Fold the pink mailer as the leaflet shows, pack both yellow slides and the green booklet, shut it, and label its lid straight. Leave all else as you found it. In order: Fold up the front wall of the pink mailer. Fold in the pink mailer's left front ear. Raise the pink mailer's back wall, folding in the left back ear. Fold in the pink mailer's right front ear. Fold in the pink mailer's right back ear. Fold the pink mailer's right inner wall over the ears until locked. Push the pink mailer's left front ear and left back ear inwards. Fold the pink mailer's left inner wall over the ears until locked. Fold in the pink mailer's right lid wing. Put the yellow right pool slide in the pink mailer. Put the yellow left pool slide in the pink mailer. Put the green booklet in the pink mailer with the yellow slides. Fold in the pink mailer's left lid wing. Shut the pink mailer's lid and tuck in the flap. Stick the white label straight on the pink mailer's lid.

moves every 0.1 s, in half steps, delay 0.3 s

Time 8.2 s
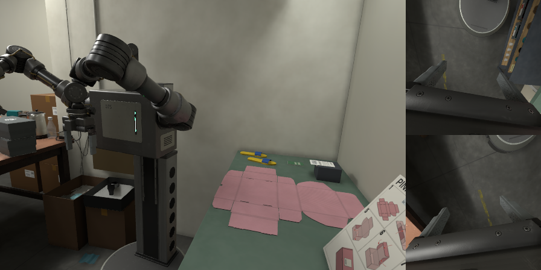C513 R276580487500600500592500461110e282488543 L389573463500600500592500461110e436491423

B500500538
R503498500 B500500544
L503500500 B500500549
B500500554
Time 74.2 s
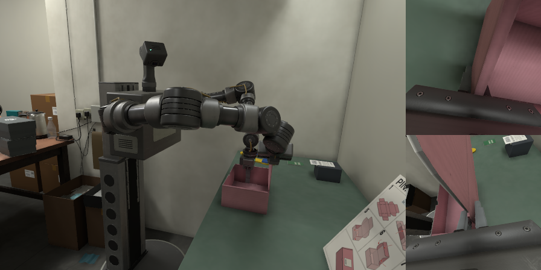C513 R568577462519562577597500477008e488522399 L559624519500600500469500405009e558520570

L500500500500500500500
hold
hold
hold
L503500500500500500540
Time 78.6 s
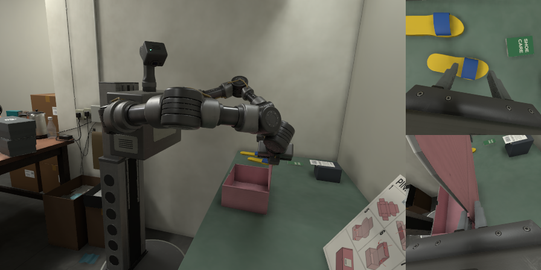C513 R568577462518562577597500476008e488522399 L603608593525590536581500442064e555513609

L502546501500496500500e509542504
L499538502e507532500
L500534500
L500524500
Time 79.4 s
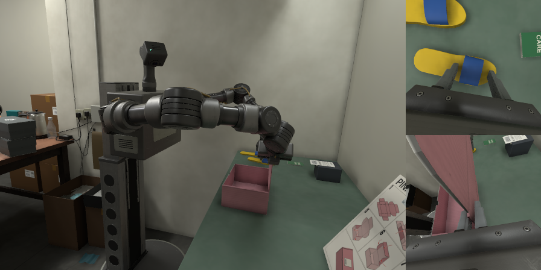C513 R568577462518562577597500476008e488522399 L603622594523590537584500446064e558524608

L500500500500500500472
hold
hold
hold
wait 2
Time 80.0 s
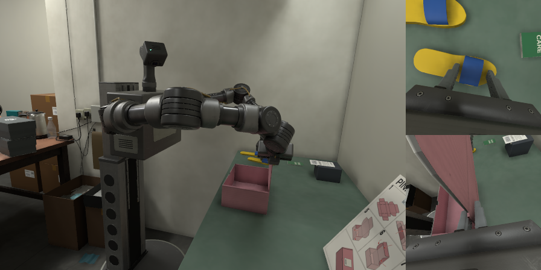C513 R568577462518562577597500476008e488522399 L603622594523590536584500446051e558524608

hold
L500500500500500500495
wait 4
L501458498
L501412498
L500374497
L495372494500504500500
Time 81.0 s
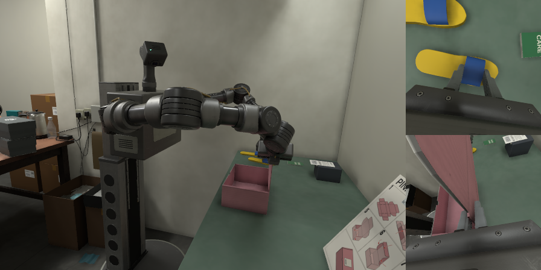C513 R568577462518562577597500476008e488522399 L603622594523590537584501446039e557524608

L478406456500526500500e477434500
L462448414502550501500e485450486
L449484381502566501500e495466471
L443494369500572500500e499476464
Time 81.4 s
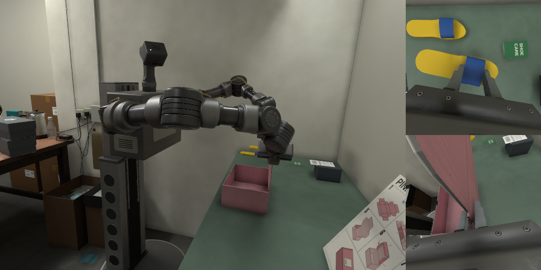C513 R568577462518562577597500476008e488522399 L602599593525590535583500444039e554512611

L440498367499576502500e501480463
L440498367499576502500e501482458
L440500367499576502500
L441500365500578500500
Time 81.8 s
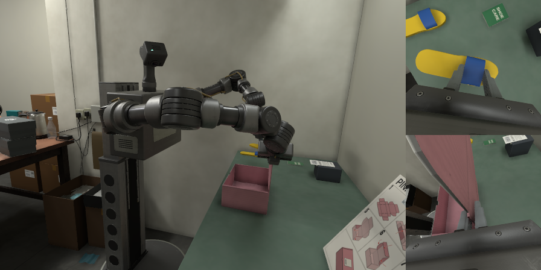C513 R568577462518562577597500476008e488522399 L590595568539590520545501411039e552503605

L444498365500578500500
L447498365499574502500e505498444
L448498363499556502500e502496421
L451498363499536502500e497494398
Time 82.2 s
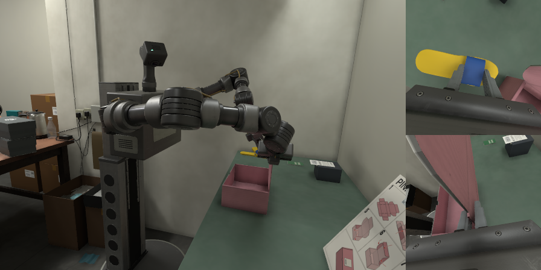C513 R568577462518562577597500476008e488522399 L579595542544590499495501400039e553502595

L452498361e490496374
L457498362500506500500e481498366
L462498361e473504364
L466498359e465508368
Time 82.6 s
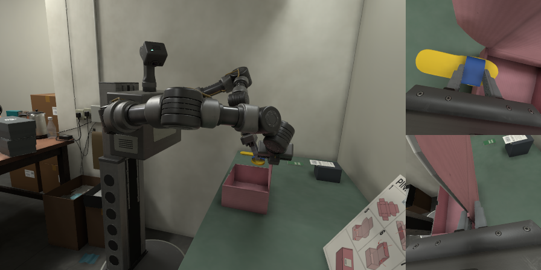C513 R568577462518562577597500476008e488522399 L569594519541590487468501405039e552501582

L470498357e457514372
L474504365e454520382
L486530409e473534417
L497562460e497548455
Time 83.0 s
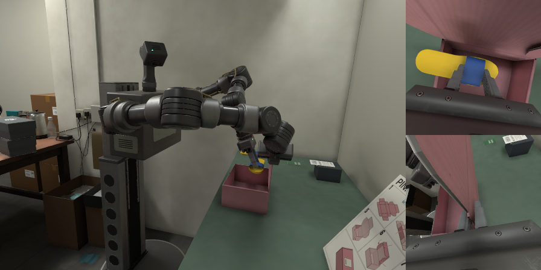C513 R568577462518562577597500476008e488522399 L561594489541590487467501406039e545502550

L509584494e513556482
L510588503
L507578500
L504570498
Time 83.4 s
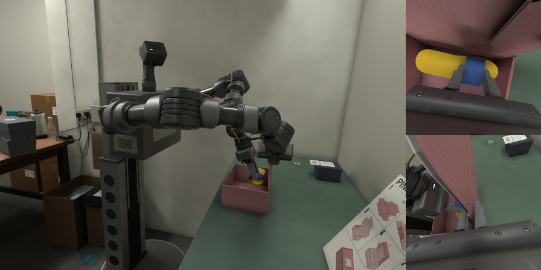C513 R568577462519562577597500476008e488522399 L559604477541590487467501406039e542510538

L503556500
L502544501
L502524501
hold
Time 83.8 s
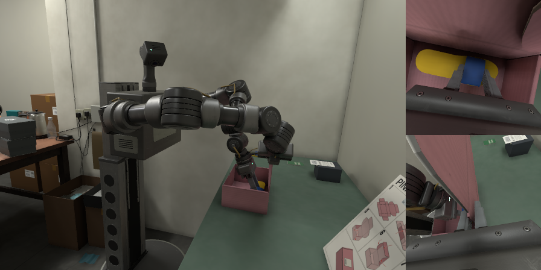C513 R568577462518562577597500476008e488522399 L560618477541590486467501406039e544521535

L500500500
hold
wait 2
L500500500500500500524
hold
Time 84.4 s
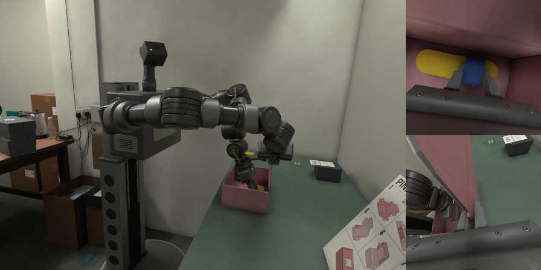C513 R568577462519562577597500476008e488522399 L560621477541590486467501406039e544523535

hold
hold
hold
hold
hold
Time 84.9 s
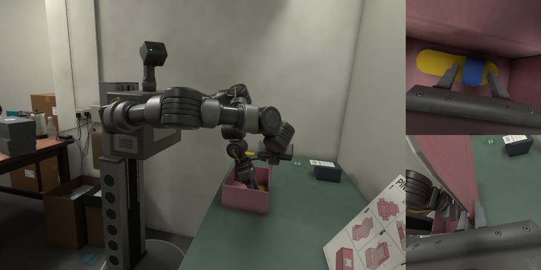C513 R568577462519562577597500476008e488522399 L560621477541590486467501406063e544523535

hold
L500494500
L493460502
L486422505
L481396506
L480394507e483418522
L484404518e485422529
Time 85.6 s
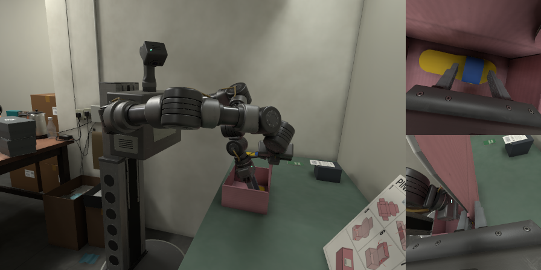C513 R568577462518562577597500476008e488522399 L560616477541590486467501406063e544521535

L492418537
L511450576
L529480615
L539500637
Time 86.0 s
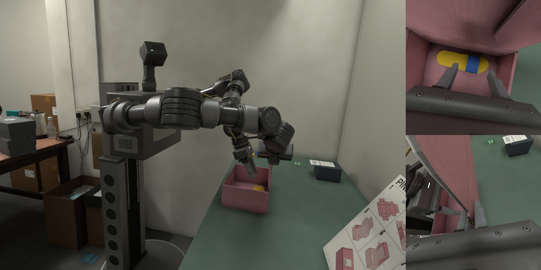C513 R568577462519562577597500476008e488522399 L556597480541590486467501406063e541506540

L540504643e537490636
L537504641e528492639
R500502500 L535502639e520498643
L537502641e512506650
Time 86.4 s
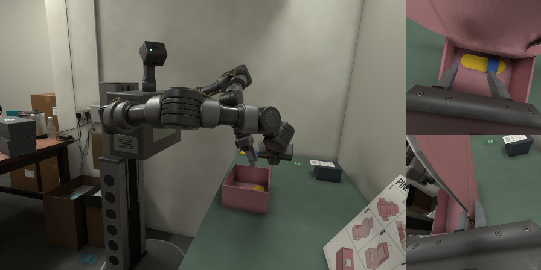C513 R568577462518562577597500476008e488522399 L562592501541590486467500406063e547500558

L538504642500498500500e503512655
L537504641500494500500e492518650
L538502639500484500500e481518641
L537502641499462504500e475514616
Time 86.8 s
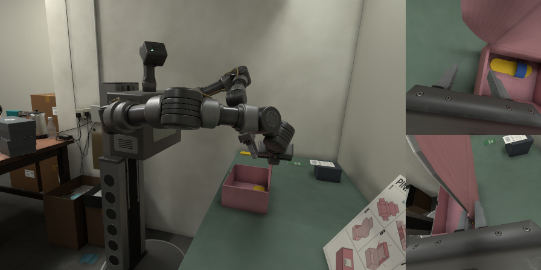C513 R568577462518562577597500476008e488522399 L570593532541590486467500406063e552500594

L538502639498440506500e474510588
L538502639498426506500e477508568
L538502639498422506500e477510560
L538500642498422506500e477512558
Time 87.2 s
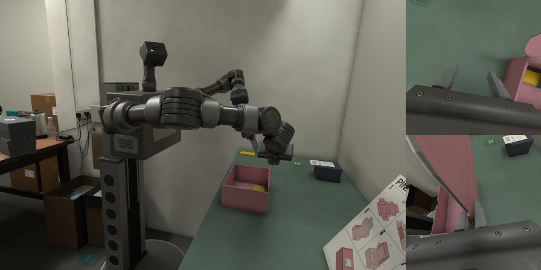C513 R568577462518562577597500476008e488522399 L578593559541591494489498401063e548504617

L538502642498422506500e477514553
L538502642500422507500
L538502639500422507500
L538500639499422504500
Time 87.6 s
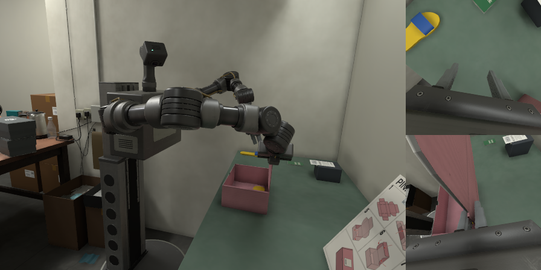C513 R568577462518562577597500476008e488522399 L584594583537592510533497406063e545505627

L536504638499424504500
L535512627499430504500e498518513
L529526607499440504500
L521558566500462503500
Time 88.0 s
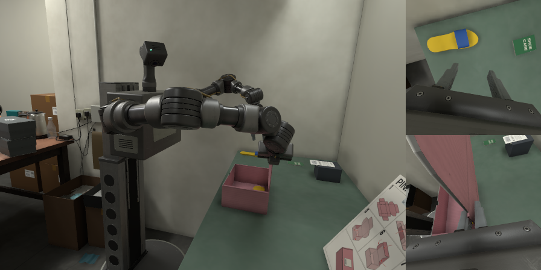C513 R568577462518562577597500476008e488522399 L592594610523594525576498435063e541509636

L509582527
L505566504
L502530497
hold
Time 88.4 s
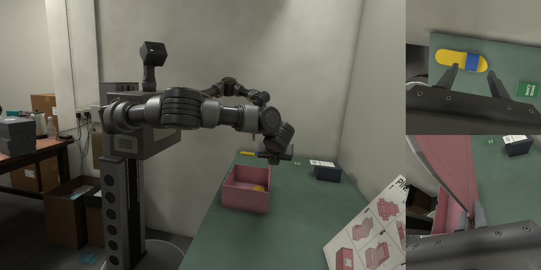C513 R568577462518562577597500476008e488522399 L597602628511595530593501464063e542514638

hold
hold
L503524502
L505548506
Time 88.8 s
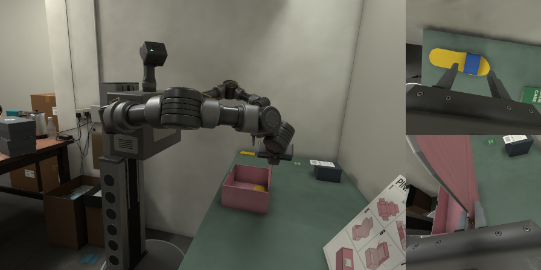C513 R568577462518562577597500476008e488522399 L597608628511595530593501464063e544519638

L504556505
L503548502e507532500
L500540500e505532504
L500534500e503524502
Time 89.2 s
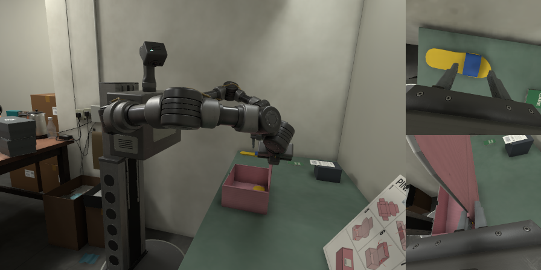C513 R568577462518562577597500476008e488522399 L598615629511595530593501464063e545523637

L500522500
hold
hold
hold
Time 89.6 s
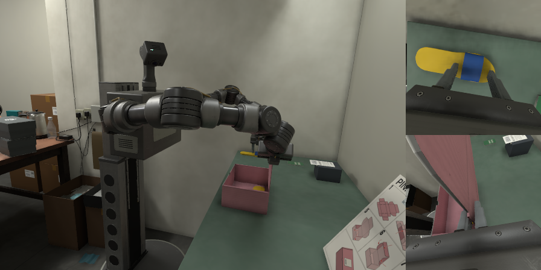C513 R568577462518562577597500476008e488522399 L598622629511595530593501464063e546527637

hold
hold
L500500500500500500472
hold
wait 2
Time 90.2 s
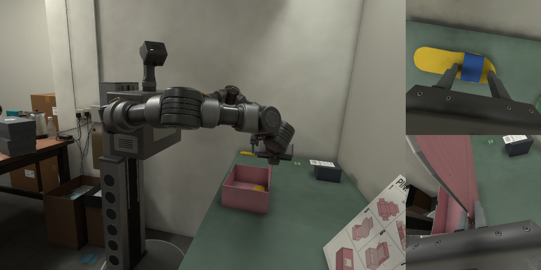C513 R568577462518562577597500476008e488522399 L598622629511595530593501464058e546527637

hold
hold
L501500498500500500495
hold
hold
L500500500
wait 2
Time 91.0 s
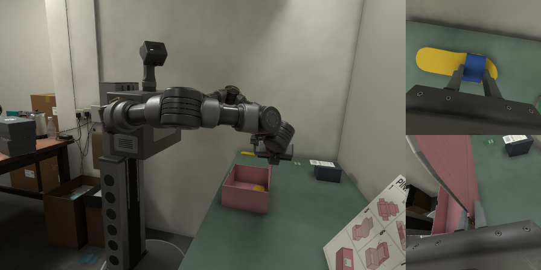C513 R568577462518562577597500476008e488522399 L598622629511595530593501464039e546527637

hold
L500460500
L500418500
L501384498
L498378493500504500500e480436503
L488404463500520500500e481432496
L474436428502540501500e485444494
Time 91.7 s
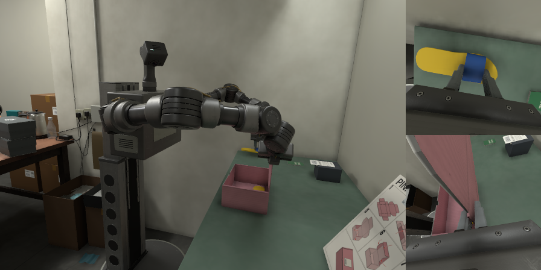C513 R568577462518562577597500476008e488522399 L598612629511595530593500464039e545524638

L461468395502558501500e492462491
L456484379500568500500e498472486
L454492372499572502500
L453494369499572502500
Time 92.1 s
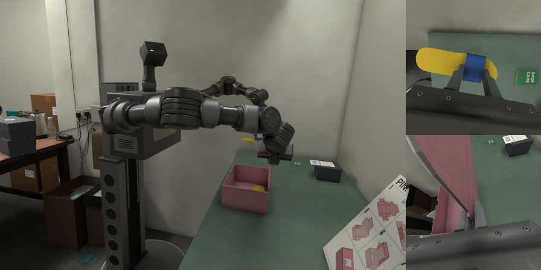C513 R568577462518562577597500476008e488522399 L593595617518595527583500444039e541511638

L453494369499572502500
L452494368499572502500e518480456
L453494369499572502500e520476447
L455494368499572502500e521476443
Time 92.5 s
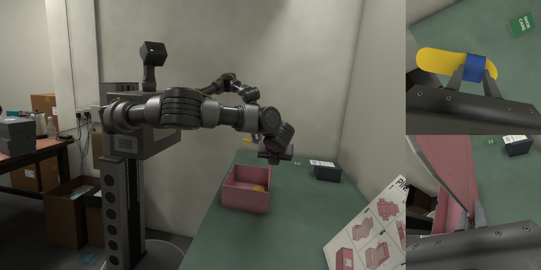C513 R568577462518562577597500476008e488522399 L584593593528595516548500412039e542507633

L455494368499572502500e521482438
L453494367499572502500e521484433
L453494369499562502500e522482421
L453494369497550500500e522484408
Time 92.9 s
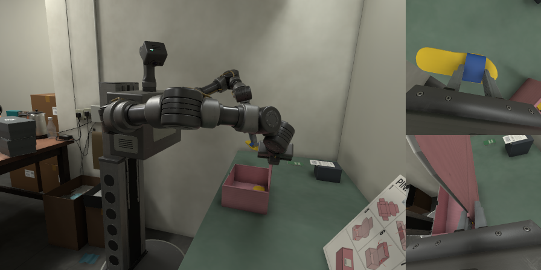C513 R568577462518562577597500476008e488522399 L576592571532595503508501400039e545503625

L453492369498530499500e520478387
L453494369e513478367
L453498369e506480356
L453504369e499490356
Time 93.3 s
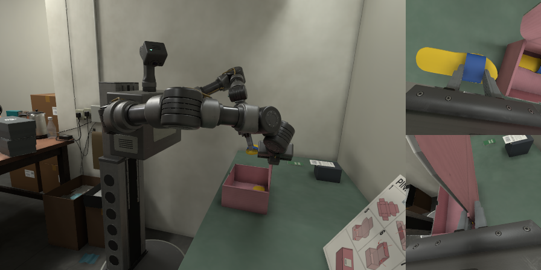C513 R568577462518562577597500476008e488522399 L566590546531595491470501405039e549499610

L453508369e490496357
L453510369e482502361
L454510372e476508366
L454508372e467510372
